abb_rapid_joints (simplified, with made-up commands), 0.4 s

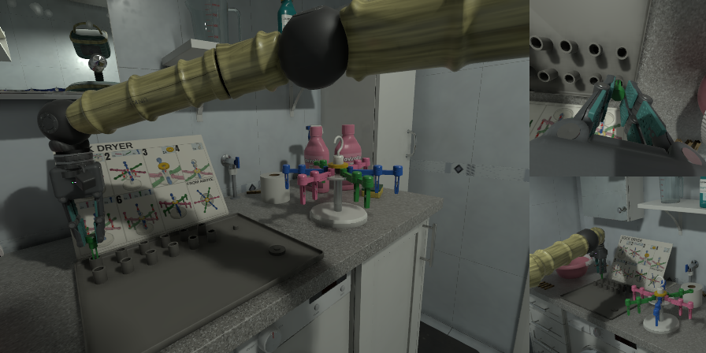R joints 94 -6 66 39 111 78 -123, 965 147 90, 1 0 -100, 27 96 0, 20. Torso joints 752. Base. Camera 326 224 307, 71 -66 -22, -69 -72 -5
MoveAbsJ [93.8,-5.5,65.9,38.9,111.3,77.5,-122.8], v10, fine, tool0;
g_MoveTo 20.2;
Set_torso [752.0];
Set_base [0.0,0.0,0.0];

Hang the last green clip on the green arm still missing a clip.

MoveAbsJ [97.3,-2.7,66.8,43.6,111.9,79.3,-120.0], v150, fine, tool0;
g_MoveTo 0.0;
Set_base [0.1,0.1,0.0];
